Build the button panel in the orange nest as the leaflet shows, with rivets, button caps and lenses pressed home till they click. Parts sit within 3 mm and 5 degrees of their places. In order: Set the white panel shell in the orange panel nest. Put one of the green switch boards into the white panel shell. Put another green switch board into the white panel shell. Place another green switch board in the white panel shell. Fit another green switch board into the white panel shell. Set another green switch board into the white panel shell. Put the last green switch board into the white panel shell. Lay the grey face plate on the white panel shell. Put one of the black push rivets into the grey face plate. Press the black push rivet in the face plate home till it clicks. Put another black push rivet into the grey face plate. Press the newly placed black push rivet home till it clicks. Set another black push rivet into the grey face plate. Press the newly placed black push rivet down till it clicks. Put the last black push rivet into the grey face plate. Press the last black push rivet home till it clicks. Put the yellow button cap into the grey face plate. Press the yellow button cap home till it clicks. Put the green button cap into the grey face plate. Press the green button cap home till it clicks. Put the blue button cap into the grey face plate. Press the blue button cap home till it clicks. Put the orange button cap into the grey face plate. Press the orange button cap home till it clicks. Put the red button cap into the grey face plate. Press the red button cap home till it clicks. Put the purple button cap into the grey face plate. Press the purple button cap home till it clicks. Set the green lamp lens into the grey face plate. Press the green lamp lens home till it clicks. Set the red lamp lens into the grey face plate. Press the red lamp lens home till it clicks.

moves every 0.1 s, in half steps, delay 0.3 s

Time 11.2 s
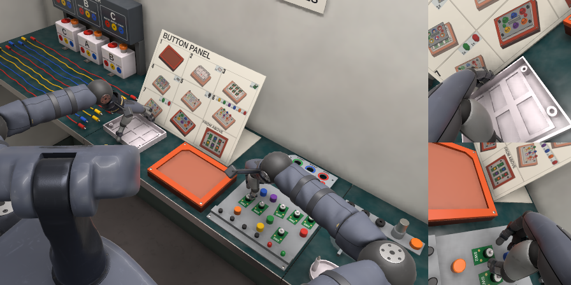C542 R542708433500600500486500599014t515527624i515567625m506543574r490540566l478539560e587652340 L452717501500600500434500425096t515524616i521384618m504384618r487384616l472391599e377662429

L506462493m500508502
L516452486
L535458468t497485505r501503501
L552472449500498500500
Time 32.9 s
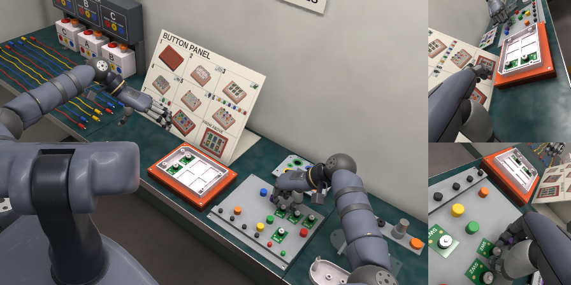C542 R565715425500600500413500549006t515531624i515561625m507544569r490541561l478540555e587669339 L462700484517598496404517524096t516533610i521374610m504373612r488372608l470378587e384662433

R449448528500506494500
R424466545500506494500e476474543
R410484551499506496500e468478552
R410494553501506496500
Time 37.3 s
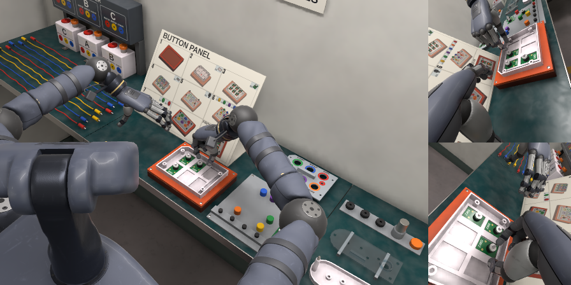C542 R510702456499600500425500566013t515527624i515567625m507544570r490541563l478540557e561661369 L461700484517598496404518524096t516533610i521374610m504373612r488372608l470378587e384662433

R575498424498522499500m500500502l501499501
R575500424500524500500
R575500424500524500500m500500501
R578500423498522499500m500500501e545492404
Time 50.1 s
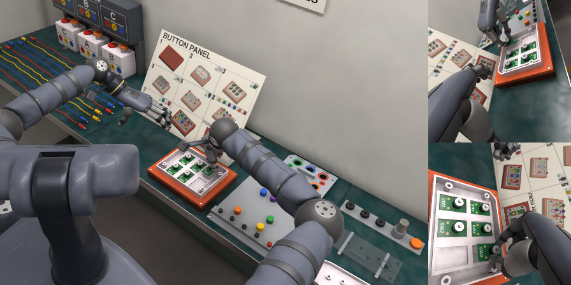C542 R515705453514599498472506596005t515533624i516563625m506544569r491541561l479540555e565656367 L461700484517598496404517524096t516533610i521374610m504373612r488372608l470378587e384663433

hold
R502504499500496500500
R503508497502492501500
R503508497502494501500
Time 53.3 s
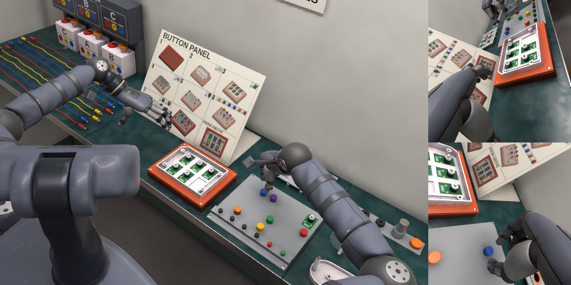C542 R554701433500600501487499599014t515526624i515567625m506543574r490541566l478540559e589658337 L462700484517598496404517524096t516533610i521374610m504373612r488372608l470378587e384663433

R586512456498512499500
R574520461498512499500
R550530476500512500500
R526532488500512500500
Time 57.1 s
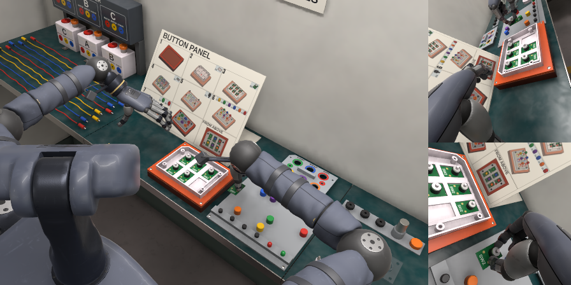C542 R530702435509600498506501600006t515531624i516560625m507544569r490541561l478541555e582656350 L462700484517598496404517524096t516533610i521374610m504373612r488372608l470378587e384663433

R429514521501500496500
R458520512
R483522504
R498514501500500500500
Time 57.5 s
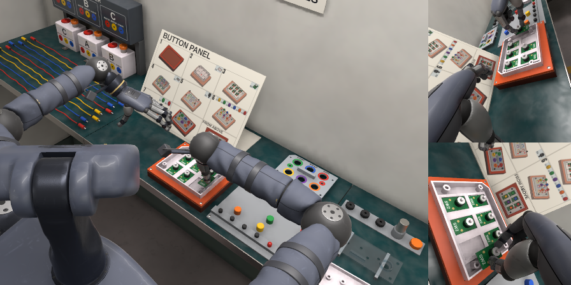C542 R510703441513599499507500600006t515531624i516560625m507544569r490541561l478541555e567656365 L461700484517598496404517524096t516533610i521374610m504373612r488372608l470378587e384663433

hold
R501500498
hold
R500500500
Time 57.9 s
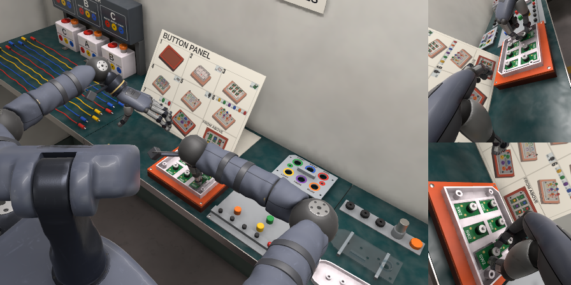C542 R506707442514599499507500600006t515531624i516560625m507544569r490541561l478541555e562658368 L462700484517598496404517524096t516533610i521374610m504373612r488372608l470378587e384663433

R500504500502498501500
R500506500
R502506501502498499500
R500506500
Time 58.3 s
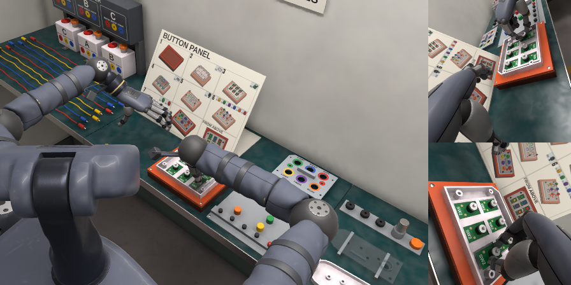C542 R506707442514599499506500600006t515531624i516560625m507544569r490541561l478541555e562658368 L462700484517598496404517524096t516533610i521374610m504373612r488372608l470378587e384663433

R496504499
R494502498499500502500
R498502499500500508500
R504504499502500515500
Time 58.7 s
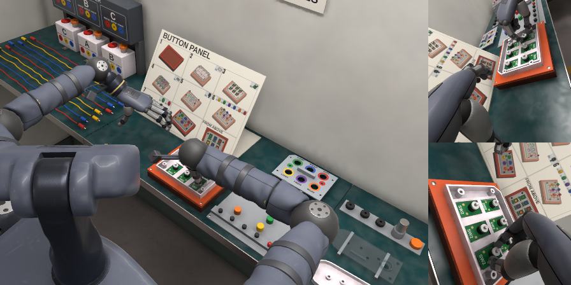C542 R506708442514599501505499600006t515531624i516560625m507544569r490541561l478541555e563659368 L462700484517598496404517524096t516533610i521374610m504373612r488372608l470378587e384663433

R507504498502500517500e523510481
R506502500502500517500t501503499i500497499
R502500501501500511500t500501500i500499500
R502500499t500499500i500501500
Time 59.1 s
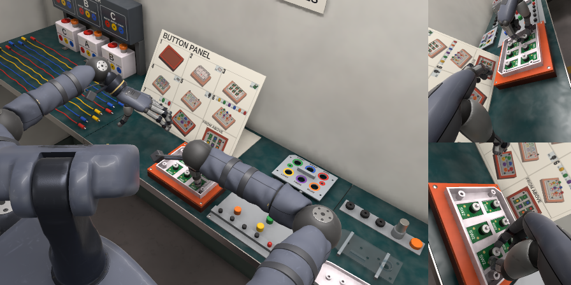C542 R506709442507600501505498600006t515531624i516560625m507544569r490541561l478541555e564661367 L462700484517598496404517524096t516533610i521374610m504373612r488372608l470378587e384663433

Rt500498500i500502500
R500500500t500497500i500503500
Rt500497500i500503500
hold
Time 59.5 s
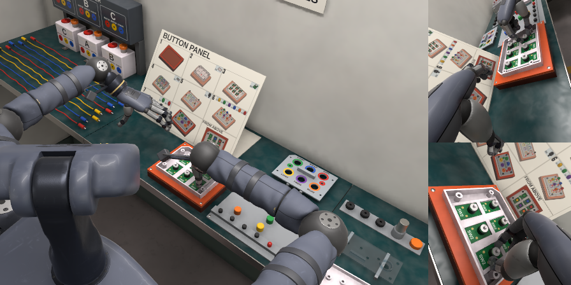C542 R506709442500600502505498600008t515530624i516561626m507544569r490541561l478541555e567662364 L461700484517598496404517524096t516533610i521374610m504373612r488372608l470378587e384663433

R500498500t500498500
R500486500t500498500
R502474499t500499500i499502500m500500501r500500501l500500501
R518470503t500501500i499503500m500500502r500500502l500500502
R533472507r500499503
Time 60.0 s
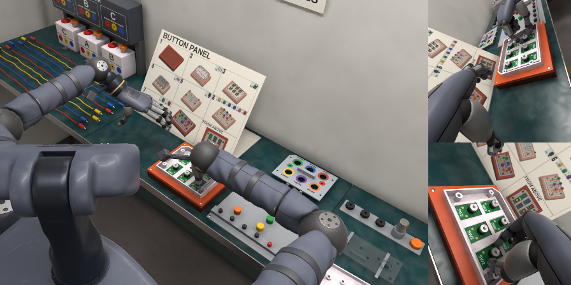C542 R506709442500600502505498600012t515527624i516564625m507544569r490541561l478541555e567662364 L462700484517598496404517524096t516533610i521374610m504373612r488372608l470378587e384663433

R540482506m500500502r500499503l500500502
R536492505m500500502r500500502
R522498504m500500502r500500502
Rm500500502l500499501
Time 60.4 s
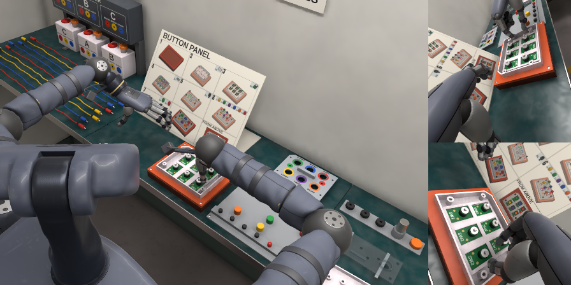C542 R509704443500600502505498600013t515526624i515566626m507544570r490541563l478540557e569659363 L461700484517598496404517524096t516533610i521374610m504373612r488372608l470378587e384663433

hold
Rl501499501
hold
Rt500496501i500505501m499500505
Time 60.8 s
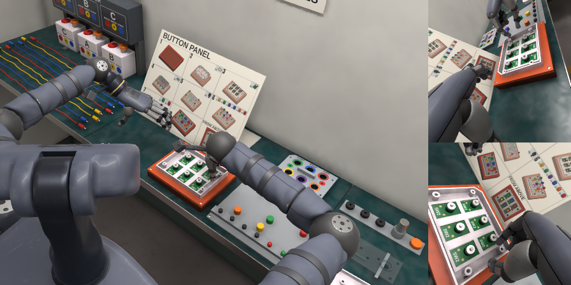C542 R515702444500600502505498600013t515527624i515567626m507544573r490540566l478540559e571659361 L462700484517598496404517524096t516533610i521374610m504373612r488372608l470378587e384663433

Rt500484503i501517502m499504522
Rt500471501i504529500m498526543
Rt500467498i508531498m497548544
Rt500476497i506521497m499556527
Ri505510498m503536507
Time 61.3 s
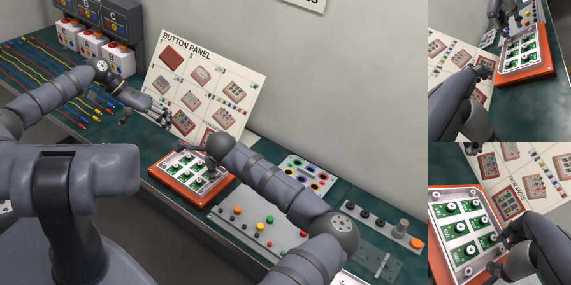C542 R515702444500600502505498600029t515517626i516579627m506544589r490540566l479539559e571659361 L462700484517598496404517524096t516533610i521374610m504373612r488372608l470378587e384663433

Rm503519500
hold
hold
hold
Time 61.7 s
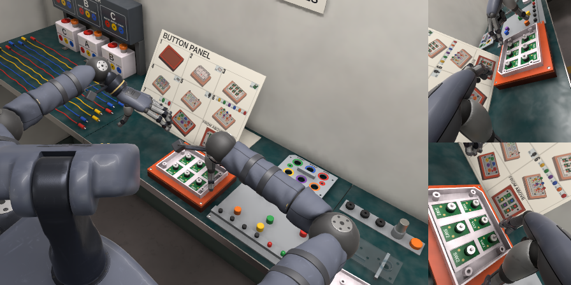C542 R515702444500600502505498600096t515488623i523605625m505602625r490540566l479539559e571659361 L462700484517598496404517524096t516533610i521374610m504373612r488372608l470378587e384663433

Lt499498502i499503503m500508503r500502501
Lt500492507i497509508m500538505r499525508l500507506
Lt501486510i496516511m501569487r500564500l503539519
Lt499483510i496518510m502567468r502577472l507573503
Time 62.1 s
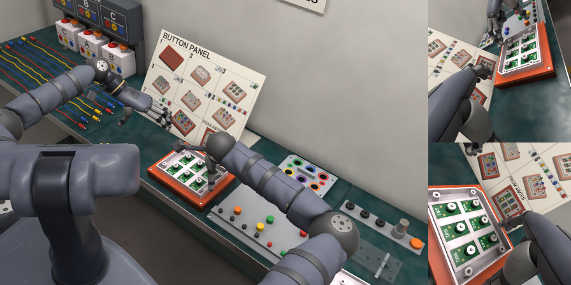C542 R515702444500600502505498600096t515488623i524604625m506607626r490540566l479539559e571659361 L462700484517598496404517524096t516533610i521374610m504373612r488372608l470378587e384663433

Lt500487507m501541463r503555455l508571469
Lr503523464l505540457
Lr501505484l502510472
Lm500502494r500501495
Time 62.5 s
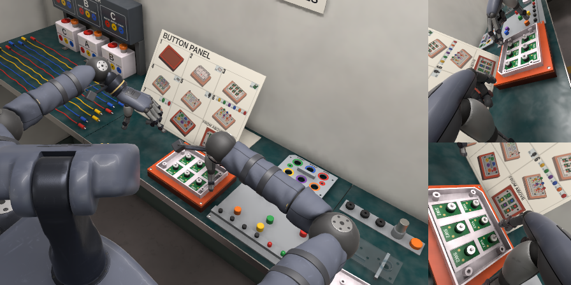C542 R515702444500600502505498600096t515488623i524604625m506607626r490540566l479539559e571659361 L462700484517598496404517524083t515517621i516391622m505448593r488448596l475438601e384663433

Lr500501495l501500495
Ll500499497
Lr500500498l500500498
Lr500500499l500500499
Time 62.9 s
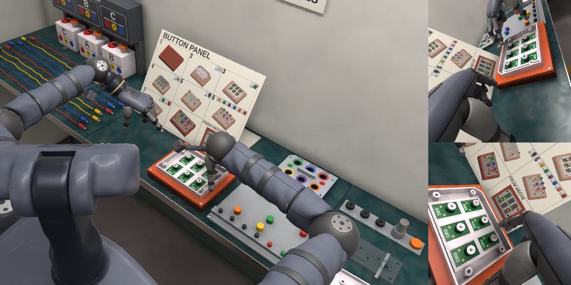C542 R515702444500600502505498600096t515488623i524604625m506607626r490540566l479539559e571659361 L462700484517598496404517524072t515513623i516394624m506456576r490459570l479461563e384663433

R506498502500504500500t500512502i500493501m500493500 Lt500493502i500512502
R517494505500512500500t500518502i500488501m500488500 Lt500488502i500517502
R535492507500518500500i500490500m500489500 Li500515501
R561494512500520500500t500511500m500489500 Lt499489500i499511500
R583496515500520500500t500511500i500494499m500488500e519492482 Lt499491500i499511500
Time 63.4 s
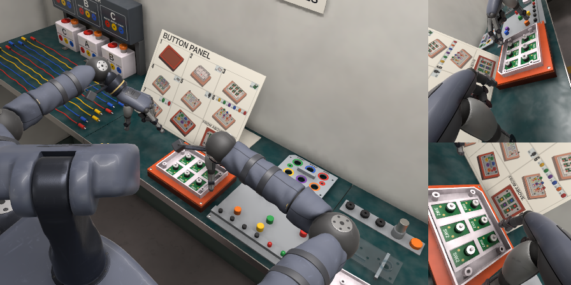C542 R515702444500600502507498600096t515491623i524602626m506605626r490540566l479539559e571659361 L462700484517598496404517524069t515511623i515398625m506457574r490460566l478461560e384663433

R598500519498520499500t500513500i500490500m500488500e522494477 Lt500491500i500511500
R604500521500520500500t500512500i500489500m500488500e520494480 Lt500491500i500511500
R606498521500520500500t500509500i500489500m500488500 Lt500492500i500512500
R606498521500520500500t500509500i500489500m500488500 Lt500492500i500513500
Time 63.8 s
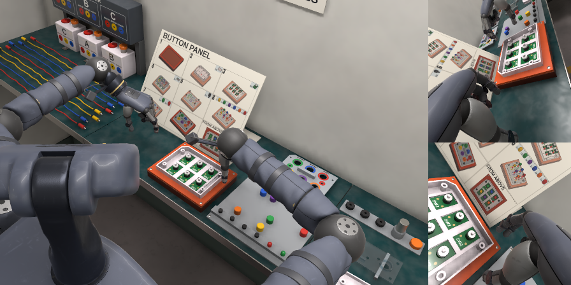C542 R528701446500600502521498598066t515509625i524590626m506589626r490540566l479539559e574658359 L461700484517598496404517524044t515496625i515416626m506457574r490460566l479461560e384663433

R606500521500520500500t500509500i500488500m500487500 Lt500491500i500512500
R608502522500520500500t500500499i500493500m500499500 Lt500490499i500507499
R606500521500520500500t501509498i499494499m500495498r500500499l500500499 Lt500488499i500504499
R602504520500520500500t500503500i500495500m500496500r499500500l500500501 Lt500488500i500501500
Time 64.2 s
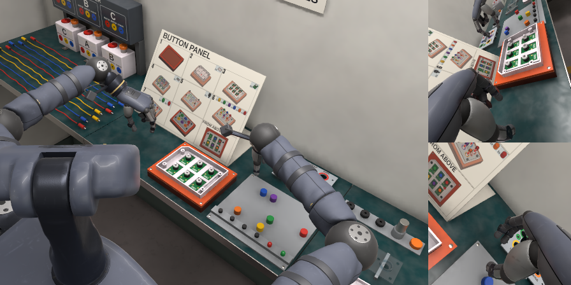C542 R551701451500600501536499593037t515522625i524576626m506574626r490540566l479539559e578657355 L462700484517598496404517524027t515486625i515431626m506457574r490460566l479461560e384663433

R594512520500520500500t501509498i500495498m500493498r500500499l500500499e489500510 Lt501497499i501505499
R578520516501520498500t500498501i500499500m500500501r500500501l500500501e488500515 Lt500499500i500501500
R549528511501520498500t500503499i500497499m500498499r500500499l501500500 Lt500498499i500502499
R523528506500518500500t501511497i499493499m500494498r500500498l500500498 Lt501487497i502510497m500500498r500500498l500500498
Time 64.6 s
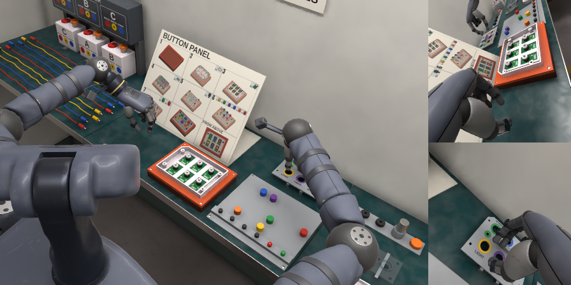C542 R575701456500600500550500587021t515530624i523566625m506566625r490540566l479539559e578658355 L462700484517598496404517524010t515473624i515438625m506457574r490460566l479461560e384663433

R510512503t500499500i500501500m500500501r500499500l500499500 Lt500496500i500498500m500499500r500499500l501500500
R502504499501502498500i500502501m500502501r500500501l500500501 Lt500495499i500504499m501500500r500500499l501500500
Rt499492502 Lt499505502i498493502m500500501r500500501l500500501
R498500499 Lt500498500i500502500
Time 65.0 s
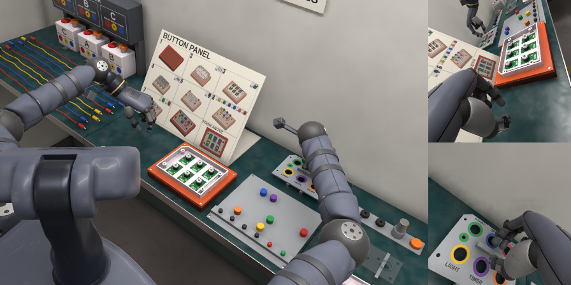C542 R587707458499600500562500578012t516535623i523561624m506562624r490540565l479539559e575659358 L462700484517598496404517524002t515468623i516443624m506457573r490460566l478461559e384663433

R498504501 Lt499503501i499495501
R499514504
R499522504 Lt500502501
R499524502
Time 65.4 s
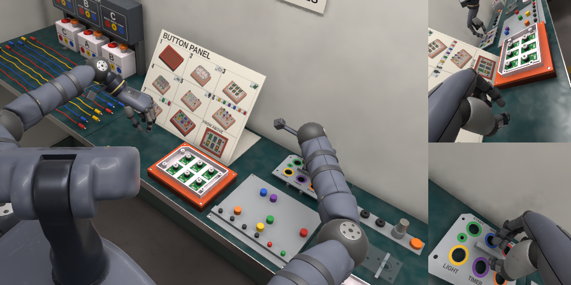C542 R587707458500600500563500578018t515530624i523563625m506564625r490540566l479539560e575660358 L462700484517598496404517524002t515466624i516442625m506457574r490460566l479461559e384663433

R500518500t500504500i500496500m500496500
R500508500
R500504500t500504500i500495500m500496500
Rt500504500i500495500m500496500
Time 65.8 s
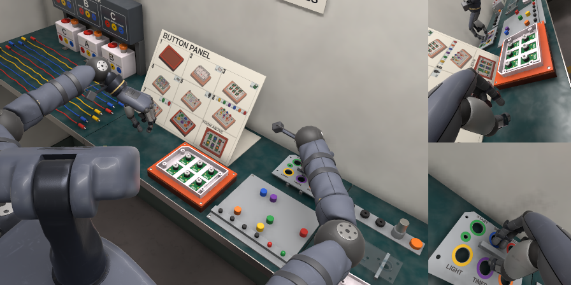C542 R587712459500600500563500578019t515530624i523563625m506564625r490540566l479539560e574662358 L462700484517598496404517524004t515468625i516440625m506456574r490460566l478461559e385663433

Rm500496500
Rt500503500i501500500
Rt500503499i500498499m500499499r500500499l500500499
Rt501507497i499496498m500498498r500500497l500500498
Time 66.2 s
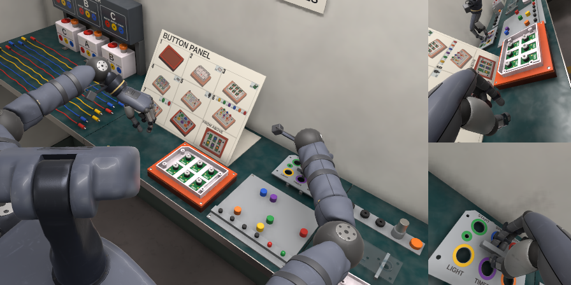C542 R587713459500600500563500578009t515534624i523558626m506559625r490540566l479539560e574663359 L462700484517598496404517524004t515468625i516440625m506456574r490460566l478461559e385663433

Rt501510497i499494498m500496498l501500497
R500494500t501510497r500500497
R498484499r500500497l501501497
R494472498t501510497i499494498m499495498r500500497
R489460495r500500497l500500498
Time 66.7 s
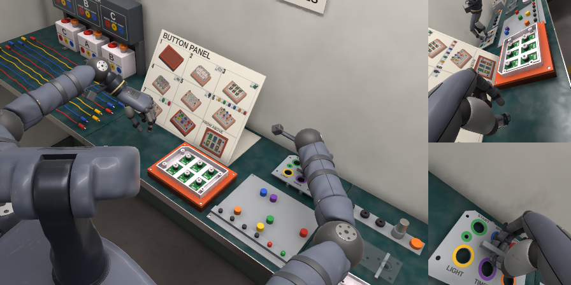C542 R587713459500600500563500578007t515536624i524557625m507558625r490540564l479539558e574663359 L462700484517598496404517524004t515467625i516440625m506456574r490460566l478461559e385663433

R474452489r500500497l500500498
R451456483
R431468478r500501497l500501498e511476488
R420482473
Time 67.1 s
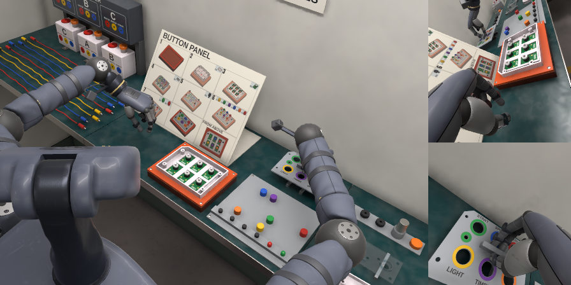C542 R586708459500600500563500578006t515536624i524556625m506557625r490540561l479540555e574660358 L462700484517598496404517524004t515467625i516440625m506456574r490460566l478461559e385663433

R416492472
R414498472r499501499l500501499
R414500474
R412500479
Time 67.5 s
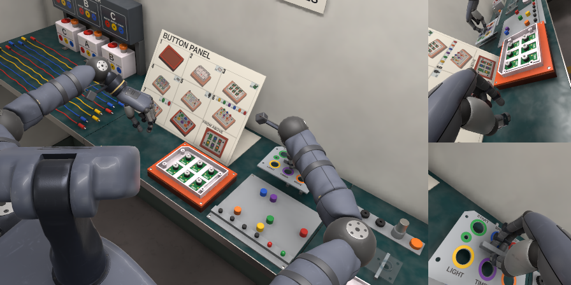C542 R572700454500600501563499578006t515536624i524556625m506557625r490541557l479541552e577656356 L462700484517598496404517524004t515467625i516440625m506456574r490460566l478461559e385663433

R411500485r500502499
R411500492
R412498498e464492534
R410498504e457490538
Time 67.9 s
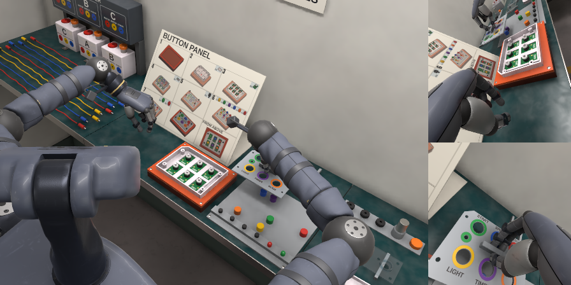C542 R553700449501600501563499578006t515536624i524556625m506557625r490542556l478542551e575656357 L462700484517598496404517524004t515467625i516440625m506456574r490460566l478461559e385663433

R411500510e450496541
R412500514e444500541
R413500517e440500540
R417500518499498502500e439500538
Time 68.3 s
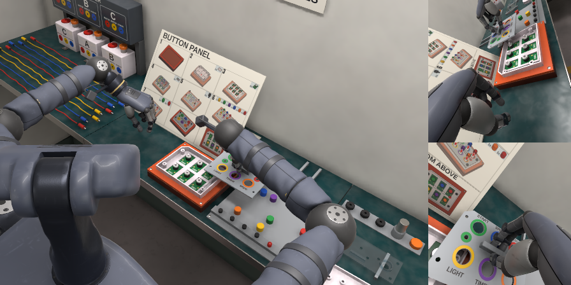C542 R533700448500600500563499578006t515536624i524556625m506557625r490543556l478542551e568655364 L462700484517598496404517524004t515467625i516440625m506456574r490460566l478461559e385663433

R424502515e442500533
R435504512
R450506510
R467508506
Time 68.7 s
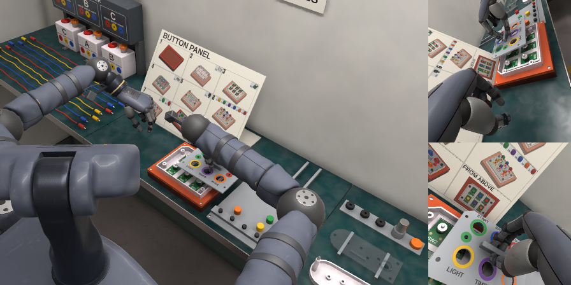C542 R514700452500600500562500578006t515536624i524556625m506557625r490543556l478542551e554655373 L462700484517598496404517524004t515467625i516440625m506456574r490460566l478461559e384663433

R483508502
R494504500
hold
hold
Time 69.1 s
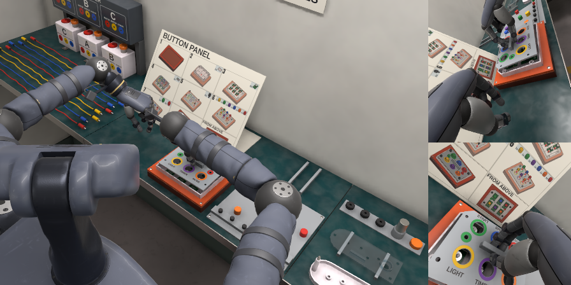C542 R502702454500600500562500578006t515536624i524556625m506557625r490543556l478542551e545656378 L461700484517598496404517524004t515467625i516440625m506456574r490460566l478461559e384663433

R502500501503504490500
R504502501502506484500
R502504501501504488500
R500506500
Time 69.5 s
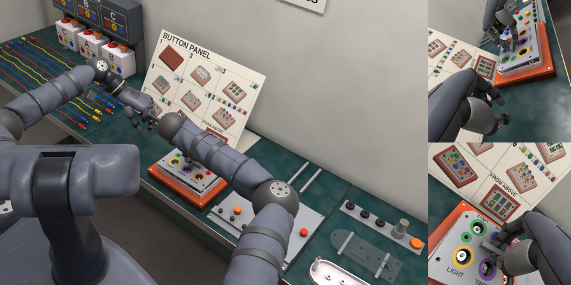C542 R501703454501600500562500578006t515536624i524556625m506557625r490543556l478542551e544656378 L462700484517598496404517524004t515467625i516440625m506456574r490460566l478461559e384663433

R496504499
R492502498
R494502498499500504500
R498506499498500508500
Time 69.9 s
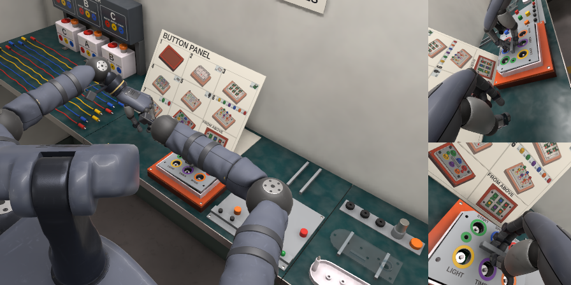C542 R502704454508600501564494576006t515536624i524556625m506557625r490543556l478542551e541656379 L461700484517598496404517524004t515467625i516440625m506456574r490460566l478461559e384663433

R501508498499500510500
R502508499499500510500
R502506499
R502502499
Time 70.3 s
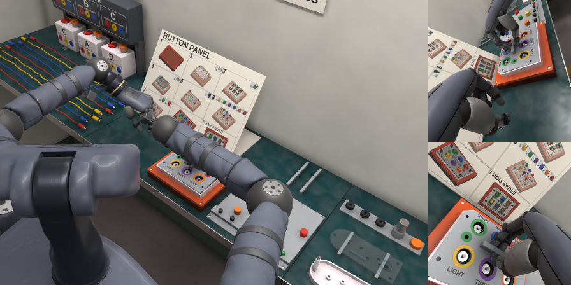C542 R501705454504600500565497576006t515536624i524557625m506557625r490543556l478542551e541657379 L462700484517598496404517524004t515467625i516440625m506456574r490460566l478461559e385663433

hold
R502502501
Rt502510497i498494498
hold
Rt502508498i499495499m500497499
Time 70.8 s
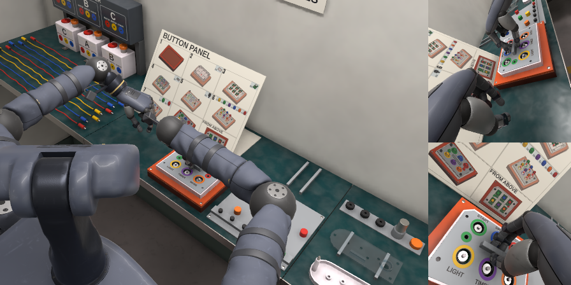C542 R501705454501600500565499576006t515536624i524556625m506557625r490543556l478542551e543658378 L461700484517598496404517524004t515467625i516440625m506456574r490460566l478461559e384663433

Rt501503499i500498499m500499499
Rt500499500i501501500m500501500
Rt500498500i500502500m500502500
R500500500t500497500i500504500m500503500
Rt500496500i500505500m500504500
R500494500t500496500
R501484498t500496500
R503474497t500499500i500502500m500501500r500499502l500499501
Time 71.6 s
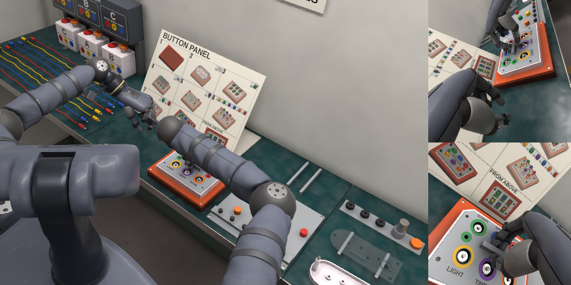C542 R501705454501600500565500576010t515534624i524559625m506559625r490543556l478542551e543658378 L461700484517598496404517524004t515467625i516440625m506456574r490460566l478461559e384663433

R511474482m500501500r500498506l500500503e520482493
R517480467r500499504l500499503e535486486
R521488466t500500501r500497504l501497504e537492483
R518494472499500502500m500501500r500498504l501498505
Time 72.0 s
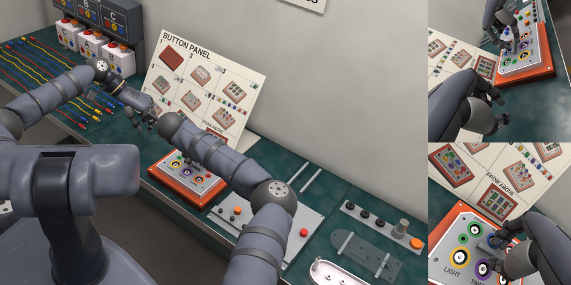C542 R502702454501600500565500576018t515530624i524563625m506563625r490542557l478541552e544657378 L461700484517598496404517524004t515467625i516440625m506456574r490460566l478461559e384663433

R509498482
R502500494
Rr500500502l500500502
Rl500500501
